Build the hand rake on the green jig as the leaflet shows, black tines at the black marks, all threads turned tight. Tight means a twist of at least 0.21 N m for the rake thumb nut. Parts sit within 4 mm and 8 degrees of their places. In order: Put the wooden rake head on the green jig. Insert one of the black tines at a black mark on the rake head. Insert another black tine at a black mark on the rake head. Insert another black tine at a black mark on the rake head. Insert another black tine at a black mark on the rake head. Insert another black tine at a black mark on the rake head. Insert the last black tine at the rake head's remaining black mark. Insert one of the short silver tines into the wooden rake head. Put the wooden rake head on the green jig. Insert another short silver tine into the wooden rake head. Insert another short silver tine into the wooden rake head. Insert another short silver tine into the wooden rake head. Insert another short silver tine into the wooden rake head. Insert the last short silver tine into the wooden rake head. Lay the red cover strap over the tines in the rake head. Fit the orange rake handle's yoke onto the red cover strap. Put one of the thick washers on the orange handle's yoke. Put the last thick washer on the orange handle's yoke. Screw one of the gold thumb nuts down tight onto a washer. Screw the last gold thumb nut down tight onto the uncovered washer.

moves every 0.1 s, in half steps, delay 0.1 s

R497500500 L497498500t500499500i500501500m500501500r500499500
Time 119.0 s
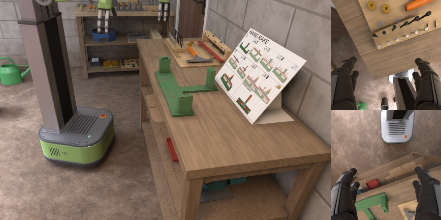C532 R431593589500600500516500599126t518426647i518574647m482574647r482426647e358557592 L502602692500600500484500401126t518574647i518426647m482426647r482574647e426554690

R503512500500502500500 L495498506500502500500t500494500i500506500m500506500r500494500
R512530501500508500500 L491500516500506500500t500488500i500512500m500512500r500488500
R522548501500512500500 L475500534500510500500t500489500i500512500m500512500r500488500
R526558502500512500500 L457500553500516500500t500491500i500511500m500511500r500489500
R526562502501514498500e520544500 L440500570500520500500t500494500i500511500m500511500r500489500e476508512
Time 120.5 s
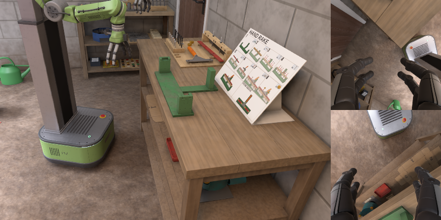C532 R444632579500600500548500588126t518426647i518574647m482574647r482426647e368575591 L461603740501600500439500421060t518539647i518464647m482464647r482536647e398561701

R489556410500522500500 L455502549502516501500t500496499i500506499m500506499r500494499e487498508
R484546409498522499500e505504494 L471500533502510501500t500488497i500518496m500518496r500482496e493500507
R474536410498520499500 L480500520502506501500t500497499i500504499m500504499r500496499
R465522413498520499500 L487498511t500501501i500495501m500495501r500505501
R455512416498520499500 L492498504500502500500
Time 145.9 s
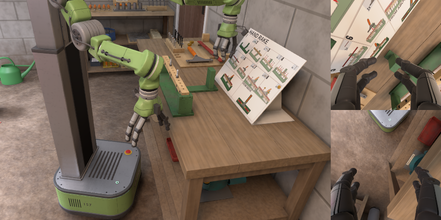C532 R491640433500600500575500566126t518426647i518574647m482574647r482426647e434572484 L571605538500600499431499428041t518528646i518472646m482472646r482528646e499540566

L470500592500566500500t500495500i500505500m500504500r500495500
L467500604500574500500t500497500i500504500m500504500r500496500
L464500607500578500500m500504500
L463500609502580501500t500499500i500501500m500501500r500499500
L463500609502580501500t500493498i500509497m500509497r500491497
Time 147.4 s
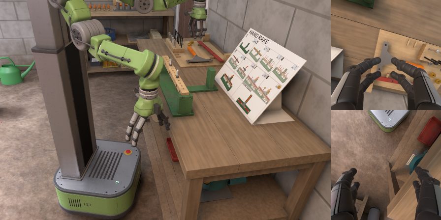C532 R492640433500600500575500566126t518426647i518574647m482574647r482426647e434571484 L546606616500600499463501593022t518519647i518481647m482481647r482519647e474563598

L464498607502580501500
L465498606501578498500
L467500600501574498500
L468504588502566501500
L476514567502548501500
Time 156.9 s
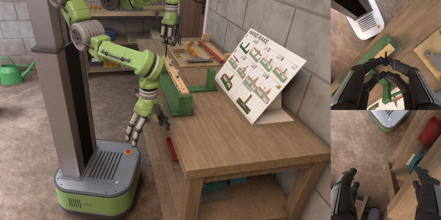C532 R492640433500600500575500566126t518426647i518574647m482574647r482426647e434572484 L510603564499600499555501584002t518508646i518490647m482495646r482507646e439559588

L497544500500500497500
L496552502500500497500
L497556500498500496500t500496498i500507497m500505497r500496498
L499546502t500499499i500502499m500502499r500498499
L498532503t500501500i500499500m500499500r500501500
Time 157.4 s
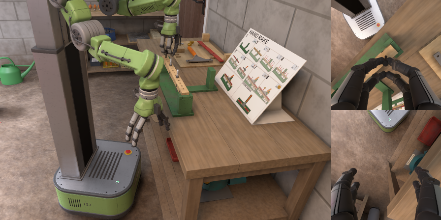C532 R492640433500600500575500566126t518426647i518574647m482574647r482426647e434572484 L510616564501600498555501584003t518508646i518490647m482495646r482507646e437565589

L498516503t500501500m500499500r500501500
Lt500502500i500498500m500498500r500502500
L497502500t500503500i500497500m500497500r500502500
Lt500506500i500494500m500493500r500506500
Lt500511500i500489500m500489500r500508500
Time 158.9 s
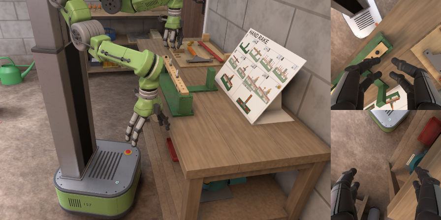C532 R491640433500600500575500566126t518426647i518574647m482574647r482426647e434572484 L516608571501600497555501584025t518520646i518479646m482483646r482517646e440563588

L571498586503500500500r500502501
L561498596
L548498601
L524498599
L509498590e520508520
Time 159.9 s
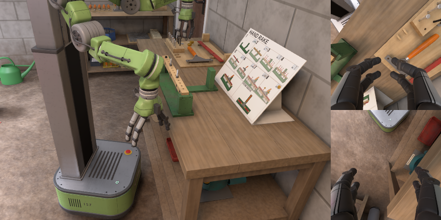C532 R492640433500600500575500566126t518426647i518574647m482574647r482426647e434573484 L531607613501600498555501584023t518519647i518481647m482481647r482519647e458563594

Re500494500 L499500610502500501500e529500536
L500500616
L503498616
L506498615503498500500
L505500610
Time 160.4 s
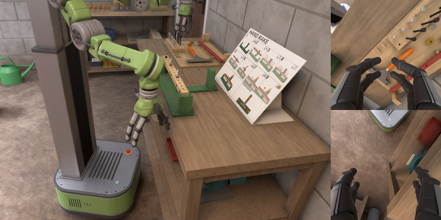C532 R492640433500600500575500566126t518426647i518574647m482574647r482426647e434571484 L532608642500600498555501584023t518519647i518481647m482481647r482519647e466563604

L504508594
L503522574503500500500
L502542548
L500556527
L497558510
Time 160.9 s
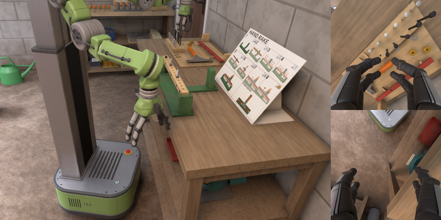C532 R492640433500600500575500566126t518426647i518574647m482574647r482426647e434571484 L533614662500600499554501584023t518519647i518481647m482481647r482519647e473562615

L499550502
L500536497
L500522497
L497512498
hold
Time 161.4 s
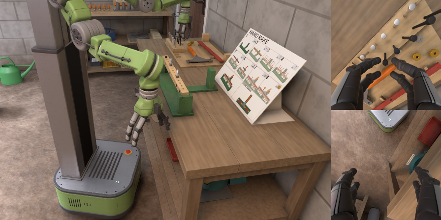C532 R492640433500600500575500566126t518426647i518574647m482574647r482426647e434571484 L533625662500600500554500584023t518519647i518481647m482481647r482519647e472565616

hold
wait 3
L500498497
hold
hold
Lt500498500i500501500m500501500r500499500
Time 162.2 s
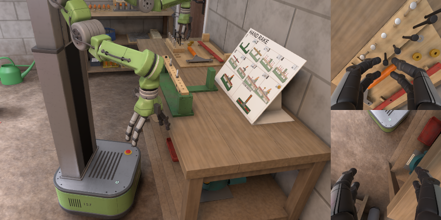C532 R492640433500600500575500566126t518426647i518574647m482574647r482426647e434571484 L533625662500600500554500584022t518519647i518481647m482481647r482518647e472566615

L498498499
L500500497t500496500i500503500m500503500r500497500
Lt500494500i500505500m500505500r500495500
Lt500494500i500505500m500505500r500495500
Lt500494500i500505500m500505500r500494500
Lt500494500i500505500m500505500r500494500
Lt500494500i500505500m500505500r500494500
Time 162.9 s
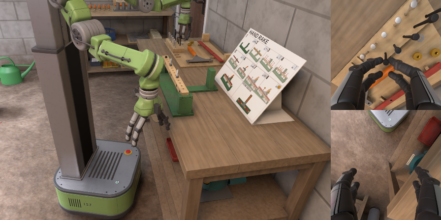C532 R492640433500600500575500566126t518426647i518574647m482574647r482426647e434571484 L533625662500600500554500584009t518511647i518487647m482486647r482513647e472566615

Lt500494500i500506500m500506500r500494500
Lt500499499i500501499m500506499r500495499
Lt500497499i500503499m500503500r500498500
Lt500493497i500509496m500505497r500495497
Lt500491497i500511496m500507497r500492497
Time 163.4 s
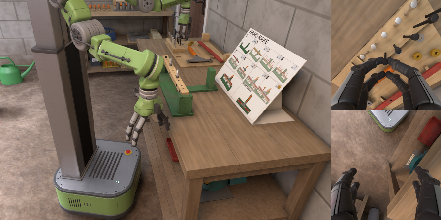C532 R492640433500600500575500566126t518426647i518574647m482574647r482426647e434571484 L533625662500600500554500584004t518508647i518488647m482493647r482507647e472566615

hold
Lt500493497m500506497r500493497
Lt500494497
Lt500495498i500508497m500504498r500496498
L498494499
L498476499
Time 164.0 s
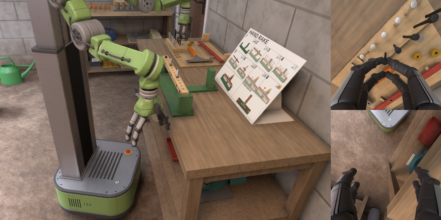C532 R492640433500600500575500566126t518426647i518574647m482574647r482426647e434571484 L533625662500600500554500584002t518506647i518489647m482493646r482505646e472566615

L498456499500502500500t500495498
L497440493
L497434483500504500500
L495430462500510500500
L495430439500516500500
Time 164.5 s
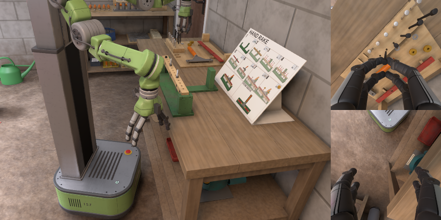C532 R492640433500600500575500566126t518426647i518574647m482574647r482426647e434571484 L533612660500600500556500583002t518506647i518489647m482493646r482505646e472563614

L495432418500518500500
L495438405499520502500i500510497m500505498r500495498
Re501502498 L493456394499522502500t500494497i500511496m500506497r500494497e475474452
Re501504498 L493474386499522502500t500493497e469476451
L496488383499522502500
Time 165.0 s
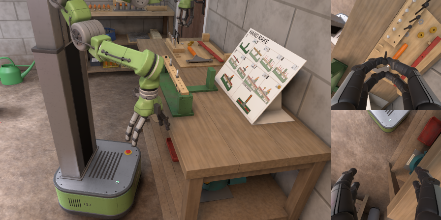C532 R492640433500600500575500566126t518426647i518574647m482574647r482426647e434572484 L532598637501600501569499572002t518506647i518489648m482493646r482505646e467558604

L497496382499522502500r500494497
L500502384497520500500
L504502389497520500500
L505502405497518500500
L505500425497514500500
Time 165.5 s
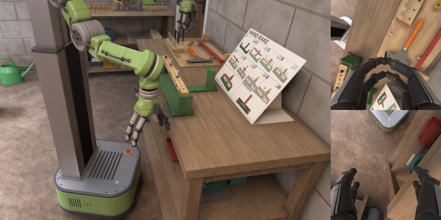C532 R492640433500600500575500566126t518426647i518574647m482574647r482426647e434572484 L533597608500600501581499558002t518506647i518489648m482493646r482505646e460556594

L505500439497512500500
L501500441499512502500t500495498i500508497m500504499r500496499
L490500426500514500500
L478498408498516499500
L461498400498520499500r500496498
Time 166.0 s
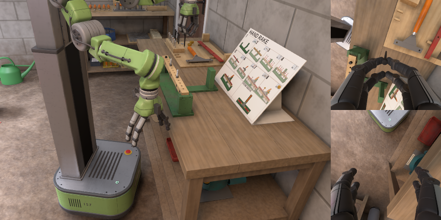C532 R492640433500600500575500566126t518426647i518574647m482574647r482426647e434572484 L532597589500600501588499548002t518507647i518489648m482493646r482505646e459556589

L447500400499520502500
L438500401499522502500
L436500404497522500500e463508493
Re501500498 L436500407497520500500t500494497i500510496m500506497r500495497e469512495
L440500412499518502500r500494497e476504495
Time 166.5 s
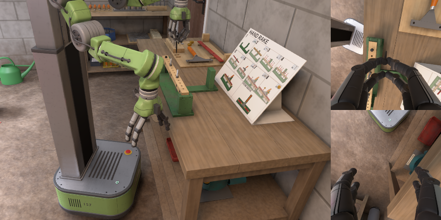C532 R491640433500600500575500566126t518426647i518574647m482574647r482426647e434572484 L518597564501600501595499531002t518507647i518489648m482493646r482505646e449556586

L453498429499516502500t500493497i500511495m500507497e485496497
L466502448499512502500e491500499
L481508472e496504499
L491514489497502500500t500495498i500508497m500504499r500496499e496506502
L496512499
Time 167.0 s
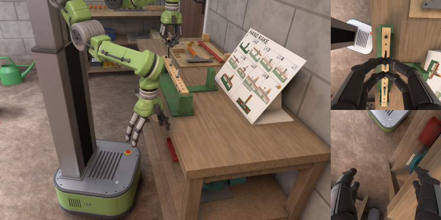C532 R492640433500600500575500566126t518426647i518574647m482574647r482426647e434572484 L510598549500600501598500521001t518507647i518489647m482493646r482506646e445557585

L496506502
Lm500504498
hold
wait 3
L499500504
hold
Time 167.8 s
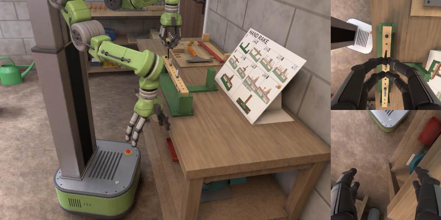C532 R492640433500600500575500566126t518426647i518574647m482574647r482426647e434572484 L509600549500600500598500521002t518507647i518489647m482493646r482506646e444558585

hold
hold
L500504503498500503500
L503510502494500505500
L503518502
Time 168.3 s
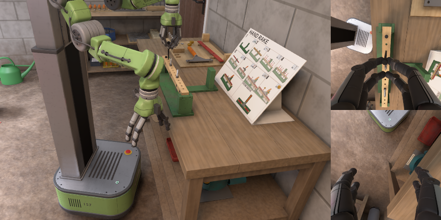C532 R492640433500600500575500566126t518426647i518574647m482574647r482426647e434572484 L510600549499600499598501521002t518507647i518489647m482493646r482506646e445558585

L502524501
L499536502
L496544502
L496552502
L499556502t500496499i500506498m500503499r500497499
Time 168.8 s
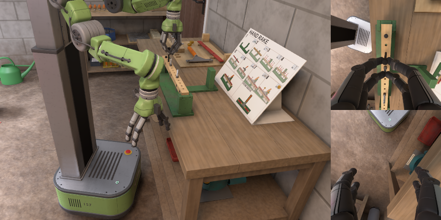C532 R492640433500600500575500566126t518426647i518574647m482574647r482426647e434572484 L510608549497600497598503521002t518507647i518489647m482493646r482506646e445562585

L499548502t500499499i500502499m500501499r500499499
L499534502t500501500i500499500m500499500r500501500
L497518500i500499500m500499500r500501500
Lt500502500i500498500m500498500r500502500
Lt500503500i500498500m500497500r500503500
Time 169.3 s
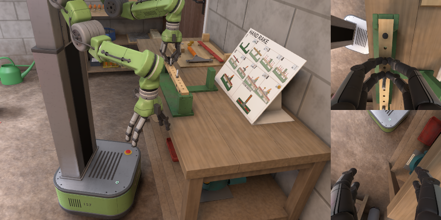C532 R492640433500600500575500566126t518426647i518574647m482574647r482426647e434572484 L510619549498600497598503521004t519508647i518487648m482492646r482507647e444566586

Lt500508500i500495500m500494500r500506500
Lt500513499i500489499m500490500r500510500
L499502502t500514499i500488499m500493500r500509500
Lt500507500i500490499m500495500
L499496502t500500501i500497500
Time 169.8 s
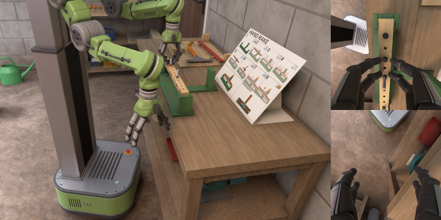C532 R492640433500600500575500566126t518426647i518574647m482574647r482426647e434572484 L510619549498600497598503521024t519519646i518480646m482483646r482515646e444566586

L496476502500496500500i500504500
L498456503500492500500t500499500i500501500m500501500r500499500
L505448514500490500500t500495498i500507498m500506498r500494498
L513452527500490500500t500499499i500503500m500499500r500501500
L528466547500488500500m500498501
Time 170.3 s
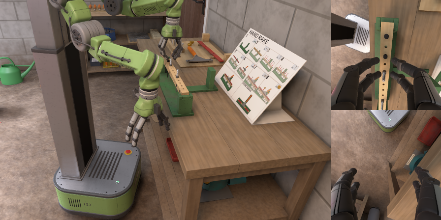C532 R492640433500600500575500566126t518426647i518574647m482574647r482426647e434572484 L511612551498600497597503525025t519519647i518479646m482483646r482517646e444563586

L541482567500486500500t500502501
L551494584500484500500
L555498594501482498500
L554500599503480500500
L550500601503480500500
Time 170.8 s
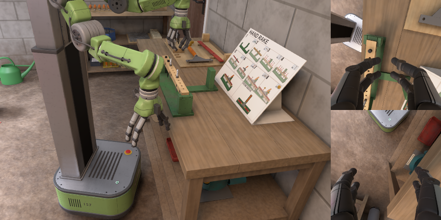C532 R492640433500600500575500566126t518426647i518574647m482574647r482426647e434572484 L522607568498600496593503538023t519519647i518481646m482481647r482519646e449561586

L543500605503480500500
L533498608502482497500
L518498605502482497500e520508520
L505498595504484498500e513508519
Re501496498 L496498576503488500500e508506516
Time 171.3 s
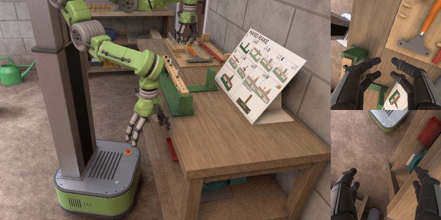C532 R492640433500600500575500566126t518426647i518574647m482574647r482426647e434572484 L532607595499600497585503553023t519519647i518481646m482481647r482519646e457561590

L494498560503490500500
L491500560501490498500
L491500570501488498500
L491500587503484500500
L492500603503482500500
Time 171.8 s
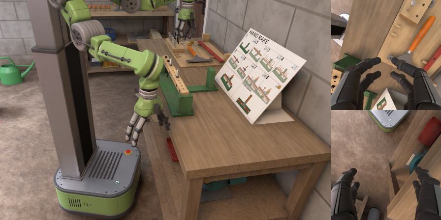C532 R492640433500600500575500566126t518426647i518574647m482574647r482426647e434572484 L531607613500600498579502562023t519519647i518481646m482481647r482519646e459562595

L495498612503482500500
L498498615502480501500
L501498614503480500500
L499498613503480500500
L498498612503482500500
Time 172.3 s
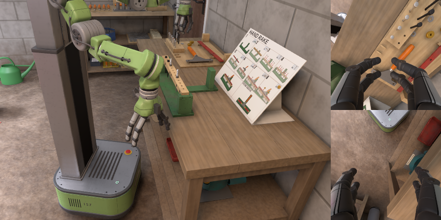C532 R492640433500600500575500566126t518426647i518574647m482574647r482426647e434572484 L531607641500600498567501574023t519519647i518481646m482481647r482519646e465561605

L499500608503482500500
L499510593503484500500
L499524573503488500500
L500542547503492500500
L501554526
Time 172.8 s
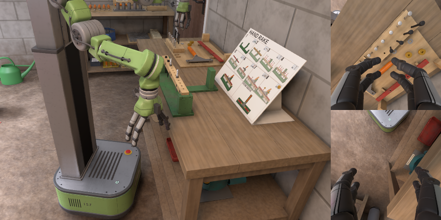C532 R492640433500600500575500566126t518426647i518574647m482574647r482426647e434572484 L530610667499600499555501583022t519519647i518481646m482481647r482519646e472558618

L499556509
L497550500
L498536496
L500524497
L500512497
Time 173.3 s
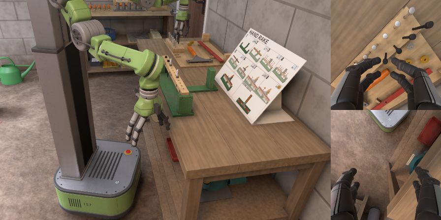C532 R492640433500600500575500566126t518426647i518574647m482574647r482426647e434572484 L531623671499600499554501584022t519519647i518481646m482481647r482519646e473561620

L498504499
L498500499
hold
hold
hold
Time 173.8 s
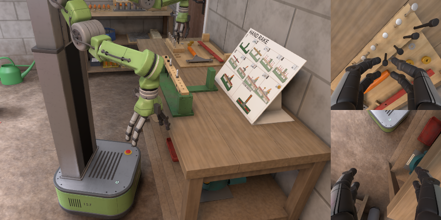C532 R492640433500600500575500566126t518426647i518574647m482574647r482426647e434572484 L531625671500600500554500584022t519519647i518481646m482481647r482519646e473562620

hold
hold
L497498498
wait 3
Lt500498499i500502499m500503499r500498499
L500500497501500498500t500495498i500506498m500507497r500494498
Lt500495500i500504500m500505500r500496500
hold
Lt500498501i500502501m500502501r500498501
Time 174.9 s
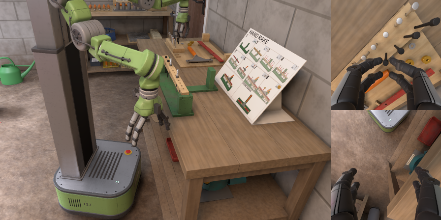C532 R492640433500600500575500566126t518426647i518574647m482574647r482426647e434572484 L531625670500600500554500584014t519515646i518485645m482486646r482515646e473563619

Lt500496501i500503501m500504501r500497501
Lt500495500i500504500m500505500r500496500
Lt500495500i500504500m500505500r500495500
Lt500494500i500505500m500506500r500495500
Lt500495500m500505500r500495500
Lt500500499i500499500r500495500
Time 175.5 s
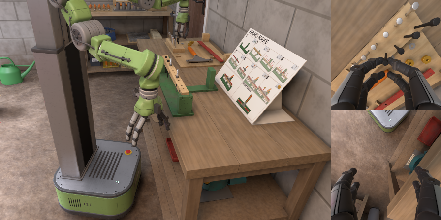C532 R492640433500600500575500566126t518426647i518574647m482574647r482426647e434572484 L531625670500600500554500584004t519509647i518489647m482492647r482510647e473563619

Lt500497499i500504499m500502499r500498499
Lt500494497i500509496m500507496r500494497
Lt500493497i500510496m500508496r500493496
hold
hold
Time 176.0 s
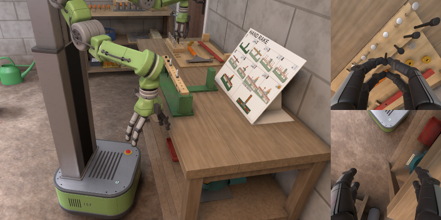C532 R492640433500600500575500566126t518426647i518574647m482574647r482426647e434572484 L531625670500600500554500584002t519507647i518489647m482495646r482507646e473563619

L497476500t500494498
L497454498
L499436494
L498430486
L499422467
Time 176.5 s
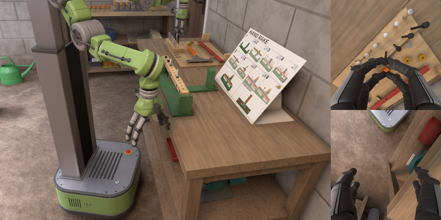C532 R492640433500600500575500566126t518426647i518574647m482574647r482426647e434572484 L531618670500600501554499584002t519507647i518489647m482495646r482507646e472560619

L500418448
L503416435
L502418425
L505430412
L504448399
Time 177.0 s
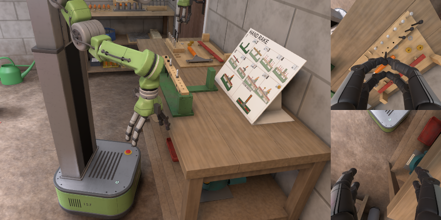C532 R492640433500600500575500566126t518426647i518574647m482574647r482426647e434572484 L531597657501600501554499584002t519507647i518489647m482495646r482507646e470554612

L504472392
L503488386
L504498385
L504500385
L504502385
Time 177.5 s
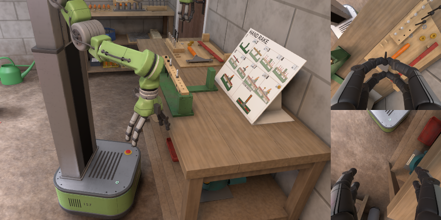C532 R492640433500600500575500566126t518426647i518574647m482574647r482426647e434572484 L533590630501600501554498584002t519507647i518489647m482495646r482507646e464550600

L504500385e486500465
L502500385e490504470
Re500500500 L499502386e494510471
L496500386e493504473
L491500387e493504475
